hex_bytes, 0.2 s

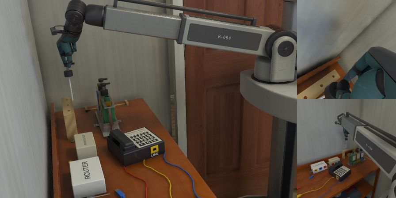R -340 348 1305, 0 100 0, -60 0 80, 0, tips 15 35 122, 15 67 123, 7 32 72, -8 28 66, -17 31 57. Base. Camera 666, -2 37 93, 100 7 0

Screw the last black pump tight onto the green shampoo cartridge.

5C06FE7037E47FA7C5FFF8008008008008008007FC8057EF8028047EA7FC7FC7F2800800800
